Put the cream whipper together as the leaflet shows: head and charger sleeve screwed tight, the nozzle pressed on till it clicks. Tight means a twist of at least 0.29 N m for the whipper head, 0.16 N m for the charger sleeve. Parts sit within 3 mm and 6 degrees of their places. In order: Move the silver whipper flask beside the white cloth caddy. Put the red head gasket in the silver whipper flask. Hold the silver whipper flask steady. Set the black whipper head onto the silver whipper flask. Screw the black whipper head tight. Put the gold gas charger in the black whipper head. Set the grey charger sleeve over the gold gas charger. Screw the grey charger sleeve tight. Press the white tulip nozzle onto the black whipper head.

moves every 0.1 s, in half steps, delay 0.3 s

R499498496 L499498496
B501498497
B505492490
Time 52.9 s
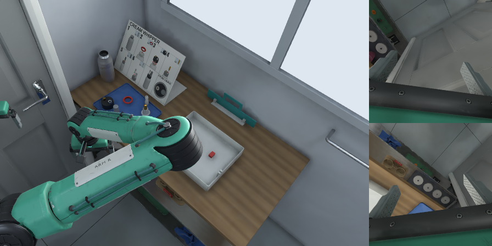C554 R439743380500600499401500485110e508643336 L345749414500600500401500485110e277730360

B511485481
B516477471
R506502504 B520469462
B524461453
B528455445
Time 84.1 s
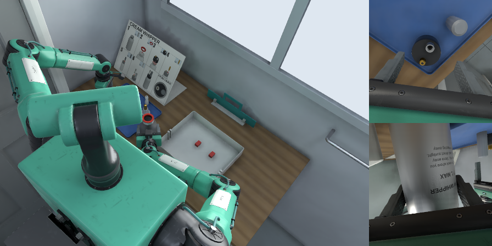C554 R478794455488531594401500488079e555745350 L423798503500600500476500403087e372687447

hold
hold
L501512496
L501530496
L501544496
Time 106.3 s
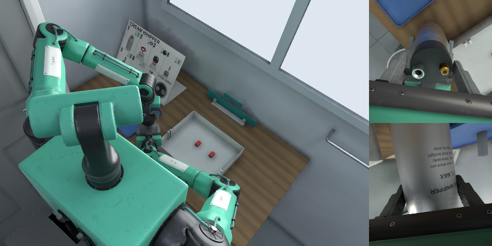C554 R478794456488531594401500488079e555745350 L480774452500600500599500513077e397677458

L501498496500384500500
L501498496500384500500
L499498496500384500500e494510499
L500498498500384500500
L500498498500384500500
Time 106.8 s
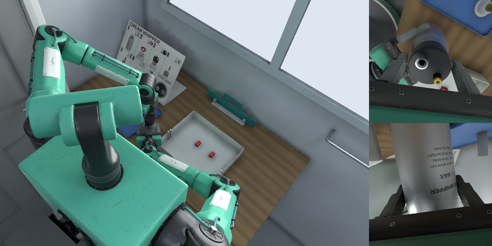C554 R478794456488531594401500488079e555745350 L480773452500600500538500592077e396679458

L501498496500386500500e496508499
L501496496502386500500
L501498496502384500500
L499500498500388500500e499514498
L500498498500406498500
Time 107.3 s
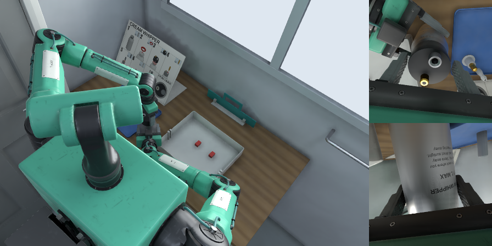C554 R478794456488531594401500488079e555745350 L480774452500600499447500585077e395682457

L500496498500430498500
L501498496500462500500
hold
L501498496500498500500
hold
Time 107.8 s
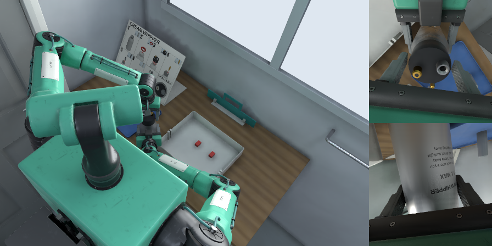C554 R478794456488531594401500488079e554745350 L480773452500600500400500501077e394684456

hold
L499498498500524500460
L500498498500552500460e505490503
L500498498500582500460
L499498498502604500490
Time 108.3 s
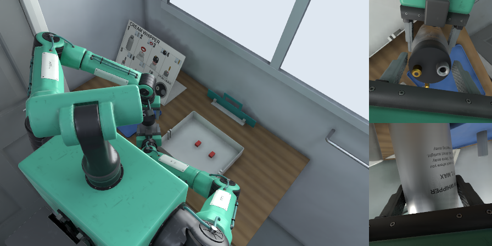C554 R478794456488531594401500488079e554745350 L480773451500600500400500497077e394685456

L499498496502614500490e505486503
L499498498502618500490
L500498498500618502500
L500498498500618502500e512492503
L499498498502618500500
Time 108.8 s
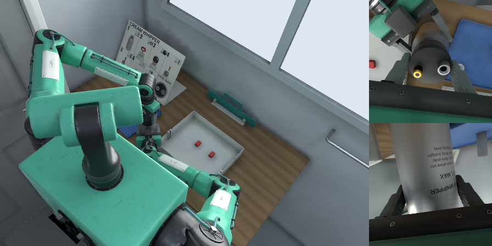C554 R478794455488531594401500487079e555745350 L480774451501600500431501573067e394682457

L499498498502618500500e512488503
L499498496501618502500
L499498498501618502500
L499498498501618502500e507488504
L499498498500616500500
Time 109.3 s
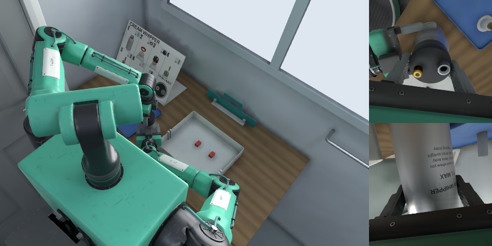C554 R478794456488531594401501488079e554744350 L481774451501600500521500598067e396679457

L499498498500616500500e510490502
L499498498502618500500
L499498498502618500500
L500498498502618500500e511490505
L500498498501618502500
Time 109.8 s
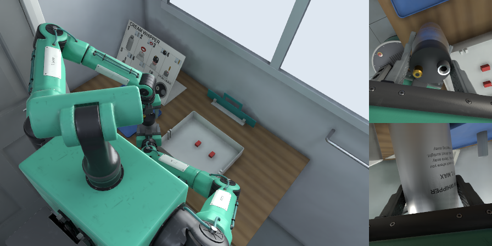C554 R478794456488531594401500488079e555745350 L480774451500600499598500518067e397677458

L500498498501616502500
Re500500500 L499498498500600500500e508490502
L499498498500580500500
L500498498502560500500
L500498498502544500500
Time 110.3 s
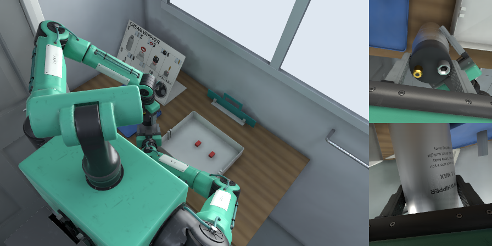C554 R478794456488531594401500488079e555745350 L480774451500600500564500423067e399674458

L500498498500530500500
L500498498500522500500
L500498498502514500500
hold
hold
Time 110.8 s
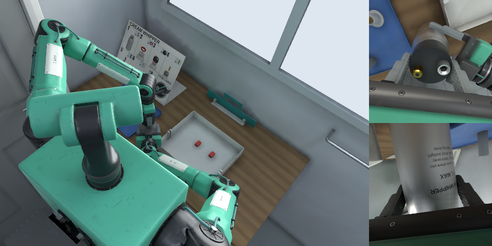C554 R478794456489531595401500489079e554745350 L480774451500600499525499403067e399673459

L500498498500504500517
hold
hold
L499496496
L499494496502500500500
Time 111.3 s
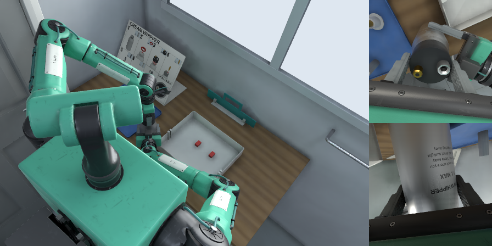C554 R478794456489531595401500488079e554745350 L480774452500600499522499402079e400673459

L501484496
L500470498500498500500
L500440498500490500500e489474495
L499416504500478500500e477460492
L495412528500458500500
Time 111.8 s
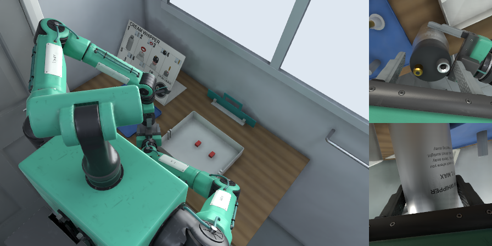C554 R478794456488531594401500488079e555745350 L480772451500600500521500402084e399672458

L490430555500438500500
L486488579500430500500
L486544589500428500500
L484582587500428502500e524534510
L486594581500428500500e534538513
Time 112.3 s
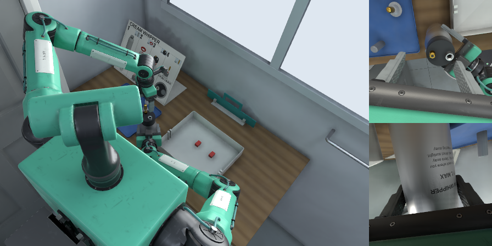C554 R478794455488531594401500488079e554745350 L479754460501600500554500416084e393665456

L486600573502428500500e538546514
L487602567502430500500e541548510
L489602561502432500500e543552509
L491594553502436500500e546554507
L493576535502450500500e538550505
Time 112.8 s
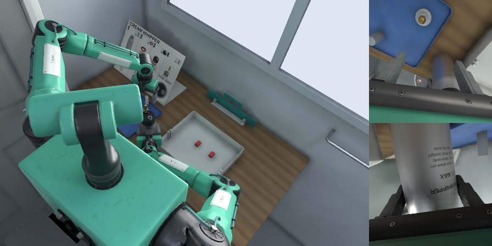C554 R478794456488531594401500488079e555745350 L475777482500600499594500467084e397673458

L497552520502468499500e528536503
L498526508502484499500
hold
L499498496502500500500
hold
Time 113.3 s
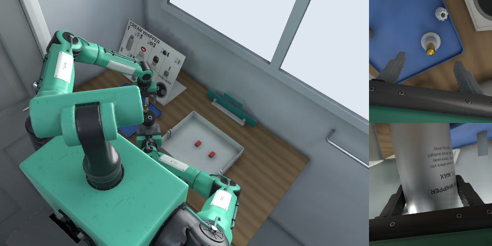C554 R478794456488531594401500488079e555746350 L474797493500600499599500511084e406685460

hold
L500512498500500500460
L500524500500500500460
L500536500500500500460
L500536500
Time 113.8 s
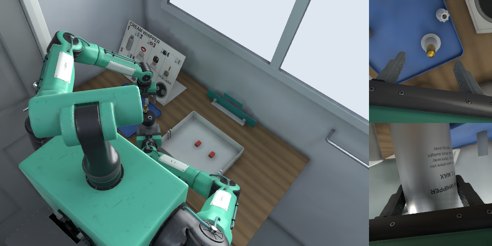C554 R478794456488531594401500488079e555745350 L474797493500600500599500512084e407686459

L499530496
L501520496
L501510496502500500466
hold
hold
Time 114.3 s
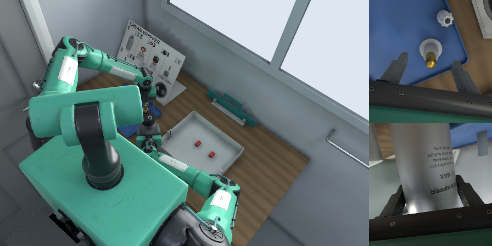C554 R478794456488531594401500488079e555745350 L474806494500600499599500512065e410691459

L499496498500500500500
hold
hold
hold
L500498498500500500460
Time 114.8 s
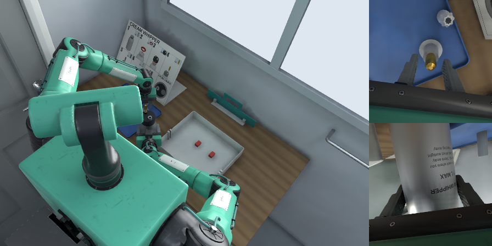C554 R478794456488531594401500488079e555745350 L474807494500600500599500512042e410692459

L500498498500500500460
L501496496500500500460
L501496496500500500479
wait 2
L499488498
L499474498
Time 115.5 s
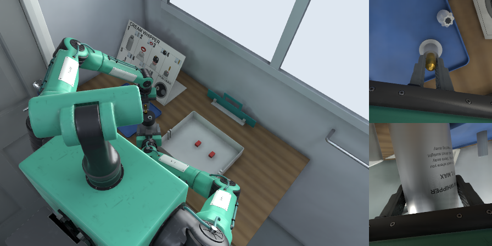C554 R478794456488531594401500488079e555745350 L474807494500600500599500512017e410692459

L500448498500496500500e491470504
L503420495500488500500e483456504
L503404488500470500500e475450502
L503404478500448500500e473452499
L506412467500434500500e476456498
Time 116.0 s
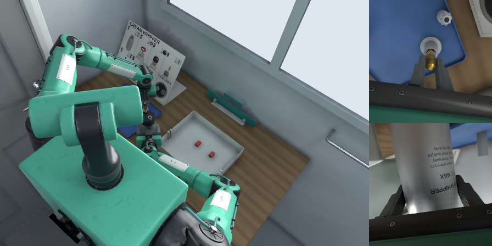C554 R478794456488531594401500488079e555745350 L474802494500600500599500513017e409689459

L511418457500428500500e478460497
L513422450500428500500e481464495
L516426444498428500500e486468497
Re499496504 L515430440498428500500e487472495
L516434438500428500500e491472496
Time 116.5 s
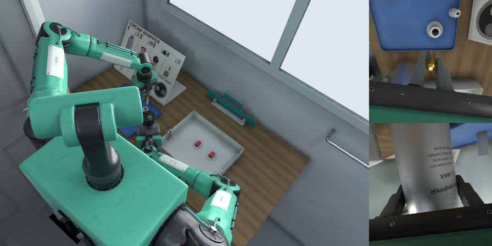C554 R478794456488531594401500488079e555746350 L475779488500600501582499557017e400675459

L515438434500426502500e491478496
L519438433498426500500e495476497
L518444428498428500500e499476498
L519446424498428500500e504480499
L519454424500428500500e510482501
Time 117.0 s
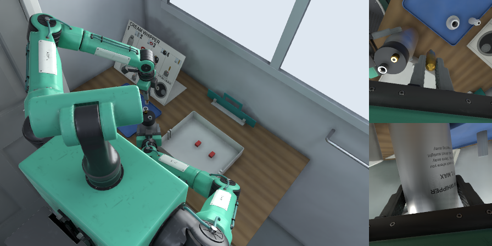C554 R478794456488531594401500488079e555745350 L479760471500600501523499597017e395667457

L519466424500432500500e518484502
L516484436498442500500e522490503
L511504457498458500500
L505514479500474500500
L502508490
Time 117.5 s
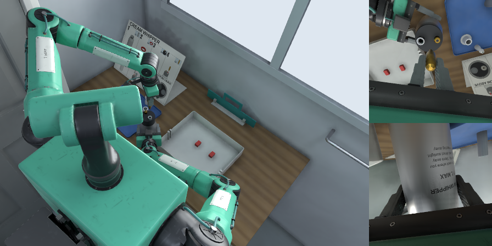C554 R478794456488531594401500488079e555745350 L484748452500600501461499592017e396661457

hold
hold
hold
L494508492
L490520491
L492530492
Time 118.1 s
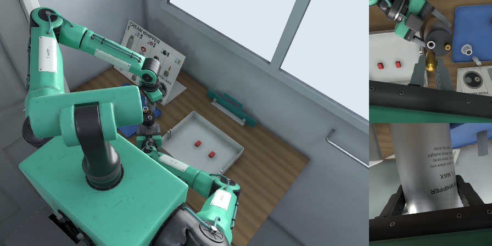C554 R478794456488531594401500488079e555745350 L485750448500600500447500585017e398661457

L497532495
L499526496
L501518496500500500500
hold
hold
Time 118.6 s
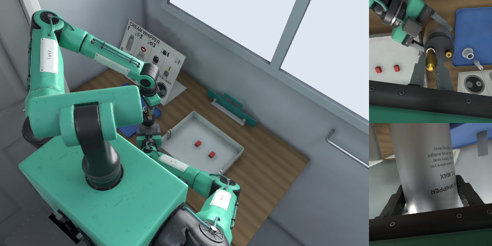C554 R478794456488531594401500488079e555745350 L483757448500600500447500585017e398664458

L499498498
hold
L499498496500500500533
hold
hold
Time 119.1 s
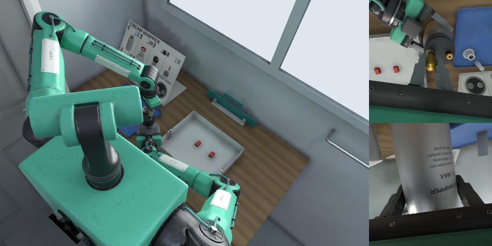C554 R478794455488531594401500488079e555745350 L483759447500600500447500585017e399666458

hold
L500494498
L500480498
L500458498500494500500
L496430501500478500500e482468491
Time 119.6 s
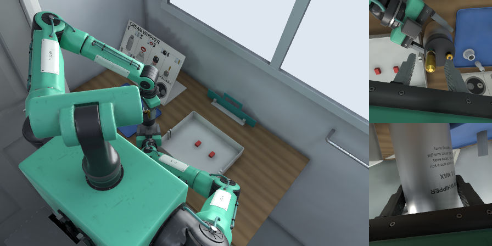C554 R478794456488531594401500488079e555745350 L483759447500600500447500585050e399666458

L488414507500462500500
L464430528500448500500
L438464550500436502500
L422508563500432502500
L422542563500432500500e438528476
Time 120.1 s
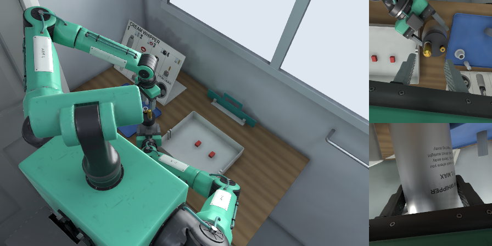C554 R478794456488531594401500488079e555745350 L481744449501600500432500573050e394660456

L428562558500432500500e453526480
L431570555500430500500e459536482
L435576552502432500500e468546486
L436580550502432500500
L438582548502432500500
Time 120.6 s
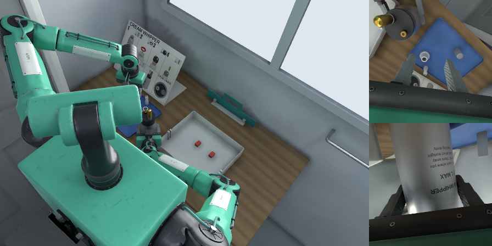C554 R478794455488531594401500488079e555745350 L462752466500600499402500519050e377664449

L441584547502432500500
L444586544502432500500
L447588540500432500500
L454586536500436500500
L461580531502442500500
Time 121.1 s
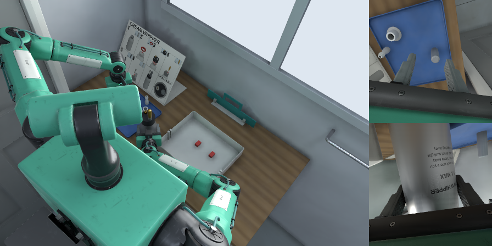C554 R478794455488531594401500488079e555745350 L448771478500600500407500463050e371674447

L474564520502454500500
L485544509502468500500
L496520501
L500504498502496499500
hold
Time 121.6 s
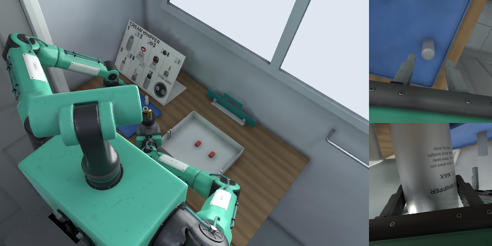C554 R478794455488531594401500488079e555745350 L436795488500600499442499418050e374682448

hold
L502510499
L502524500
L502536500
L500538500
